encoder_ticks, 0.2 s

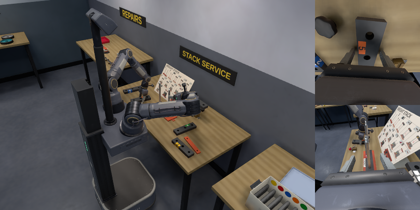R joints 35 65 50 92 1 40 83, 511 -6 971, -1 91 -42, 100 0 0, 76. L joints 32 62 6 81 -43 50 -5, 435 400 736, -26 4 -97, -18 -98 1, 76. Torso joints 561. Base. Camera -383 -1133 1897, 45 68 -58, 84 -55 0
2448,2784,2620,3095,2064,2507,2994,76,2411,2750,2113,2964,1554,2616,1993,76,561,0,0,2048

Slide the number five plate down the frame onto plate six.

2448,2784,2620,3095,2064,2507,2994,76,2411,2749,2113,2965,1554,2616,1993,45,561,0,0,2048
